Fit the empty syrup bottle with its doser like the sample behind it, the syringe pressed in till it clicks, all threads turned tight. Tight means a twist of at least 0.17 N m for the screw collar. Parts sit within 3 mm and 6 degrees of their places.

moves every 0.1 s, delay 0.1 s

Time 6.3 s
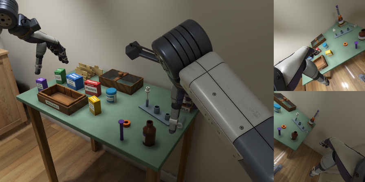C530 R528575354500600500554500584096t515488623i521606624m504606625r487607622l472604602e551564268 L425575426500600500445500416096t515512623i521394624m504394625r487393622l472396602e343573406

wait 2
Li501500500r500511501l500502501
Li502500500m501500500r500542494l502524507
Lm502500500r502564467l506554496
Li502500500r503552448l507562468
Lr502525456l504538454
Ll502512463
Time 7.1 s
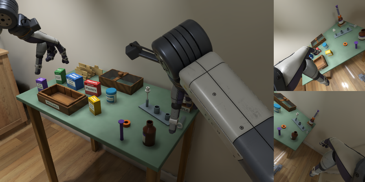C530 R528575354500600500555500584096t515488623i521606624m504606625r487607622l472604602e551564268 L425575426500600500445500416096t515512623i523395624m506394625r489457592l477449598e343573406

Lr500500495l500500484
Lr500499495l501500494
Lr500500498l501500498
Ri501500500r500489501l500498501 Lr500500498l500499499
Ri502500500m501500500r500458494l502476507 Lr500499499
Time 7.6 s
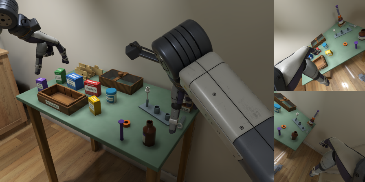C530 R528575354500600500555500584096t515488623i521606624m504606625r487607622l472604602e551564268 L425575426500600500445500416096t515512623i524395624m506394625r490461568l479461560e343573406

Rm502500500r502436467l506446496 Lr500499499
Rm502500500r503448447l507439468 Lr500499499
Ri501500500r502476456l504462454 Lr500500499
Rl502488463
Rl500500483
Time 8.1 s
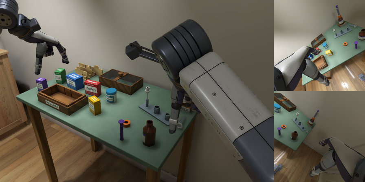C530 R528575354500600500555500584096t515488623i523605624m506606625r490539575l478539577e551564268 L425575426500600500445500416096t515512623i524395624m506394625r490460567l478461560e343573406

Rr500501495l501500494
Rr500501496 B504500497
B515500489
B531500479
B545501469
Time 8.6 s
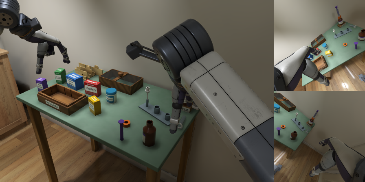C530 R529575353500600500555500583096t515488623i524605624m506606625r490540567l479539560e552564268 L427574427500600500444500417096t515512623i524395624m506394625r490460566l478461560e345573409

B555502463
B560503459
B560505459
B555506461
B546506467
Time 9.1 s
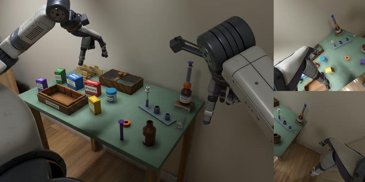C530 R554575361500600500566500575096t515488623i524605624m506606625r490540567l479539559e564564273 L462575448500600500434500425096t515512623i524395624m506394625r490460566l478461560e377573440

B533506476
B518504487
hold
hold
hold
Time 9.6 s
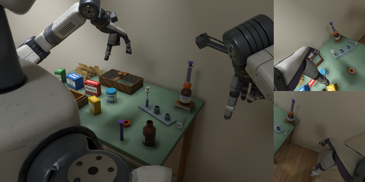C530 R566576365500600500571500570096t515488623i524605624m506606625r490540567l479539559e570564276 L481575458500600500429499430096t515512623i524395624m506394625r490460566l478461560e396573456

hold
hold
hold
hold
hold
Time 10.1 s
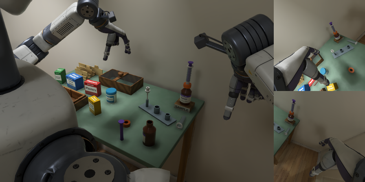C530 R565575364500600500571500570096t515488623i524605624m506606625r490540567l479539559e569564275 L480575457500600500429500430096t515512623i524395624m506394625r490460566l478461560e395573455

hold
hold
R495508505503500503500t500505501i500493501m500494500 L507507503t500495501i500507501m500506500
R488516510506500506500t500512501i500485501m500488500 L514515506500501500500t500488501i500515501m500512500
R481528517511499511500t500512501m500488500 L524526510500502500500t500488501i500514501m500512500
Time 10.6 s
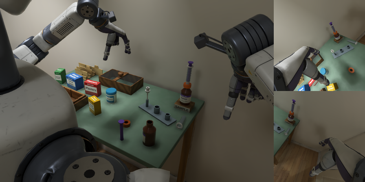C530 R565576365499600501571500570096t515489623i524604625m506605625r490540567l479539559e569564275 L481575457500600500429500430096t515511623i524396625m506395625r490460566l478461560e396573455

R476535523514499514500t500506500i500496500m500490500 L531532514500502500500t500487500i500511500m500512500
R472541526516499517500t500505500i500498500m500495500 L535537515500502500500t500488500i500511500m500512500
R470543527517499517500t500505500i500497500m500499500r500500499 L536538516500503500500t500487500i500511500m500512500
R470543527517499517500t500516501i500491500m500495500r500500497l500500498 L535538516t500487500i500511500m500512500
R469543527517499517500t500507500i500498500m500496500r500500499l500500499 L535537516501502499500t500489500i500512500m501512500
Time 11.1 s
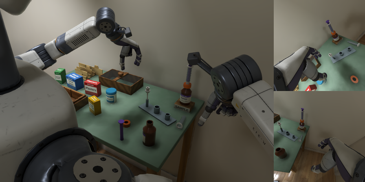C530 R552593376476594523570501571074t515502624i524590626m506591625r490540567l479539559e568576272 L495591463499600499426499433060t515491624i524418626m506415625r490460566l478461560e404580455

R469544527517499518500t500498500i500502500m500499500l500500501 L535537515501502499500t500490500i500507500m501512500
R469544527517499517500r500500501 L533536514500503500500t500492500i500506500m500505500
R470544527517499517500 L527528511t500498500i500503500m500505500
R470544527517500517500i500501500 L519520508501501499500t500497500i500503500
R470544527517500517500t500499500 L510510504t500493499i499505499m500505499r500500499l501500499
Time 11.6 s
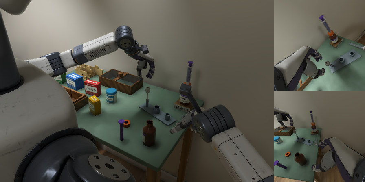C530 R536613390451574546569501573070t515505625i524590626m506590625r490540566l479539560e563593271 L511608471499600499423499436033t515477624i524430626m506429625r490460566l478461560e415587453

R470542526516500516500 Lt500498500i500501500m500501500r500499500l501500500
R476535521513499512500 Lr500499500
R483525515509500509500 Lr500500501
R492513508 Li500499500
hold
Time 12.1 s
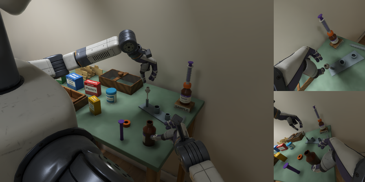C530 R523630402435548559568500574071t515504625i524590626m506590625r490540566l479539560e553613274 L514611472500600500423500436028t515475624i524432626m506432625r490459566l479461560e416589452

R500500500500500500500 Lr500500499
hold
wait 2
L499508500
L499517500499501500500
L499522500
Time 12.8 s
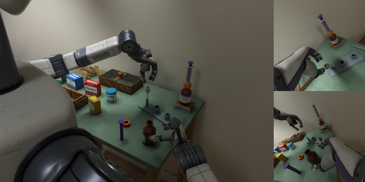C530 R522631403435546560568500573071t515504625i524590626m506590625r490540566l479539560e552614274 L514611472500600500423501436029t515475624i524431626m506432625r490460566l479461560e416589452

L500521501t500495500i500506500m500505500e496505499
L500518500
L500515500t500495500i500506500m500505500
L500509500t500496500i500506500m500505500
L500504500t500496500i500506500m500505500
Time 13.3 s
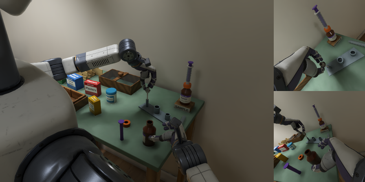C530 R522631403435546560568500573071t515504625i524590626m506590625r490540566l479539560e552614274 L514621472500600499423500437019t515471624i524437626m506436625r490460566l479461560e414592451

Lt500496500i500506500m500505500
Lt500495500i500506500m500506500
L500500500t499500500m500506500
Lt500495499i499503499m500502499l500500499
Lt501488496i499505498m499504497r500500498l500500498
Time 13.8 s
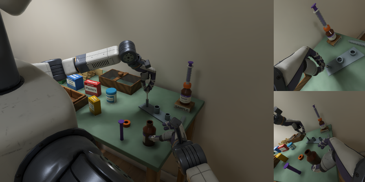C530 R522631403435546560568500573071t515504625i524590626m506590625r490540566l479539560e552614274 L514622472500600500423500436010t515468625i524444626m507443626r490460566l479461560e414593451

Lt502480493i498506497m499506496r500500497l500500497
Li498507497m499507496r500500497
Lt502482494i498509496m500509496r500500497l501500497
Lt502483495r500500497
R497503503t500503500i500499500m500498500 L500496500r500500497l501499498
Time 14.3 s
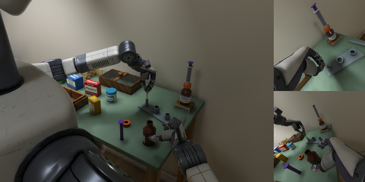C530 R522631403435546560568500573071t515504625i524590626m506590625r490540566l479539560e552614274 L514622472500600500423500436007t515465624i524444626m506442625r490460563l479461557e414593451

R492509508t501513500i500494500m500494499r500500498l500500498 L500489500t502483494i498509497r500500497l500500498
R488515512t500505500i500498500m500497500r500500499l500500499 L500479500
R485517514501500500500t500498500m500501500r500500501l501500500 L500468500r500499497l500500498
R485515513i500502500r500500501 L500459497500501500500
R487512512l500500501 L500451492500503501500
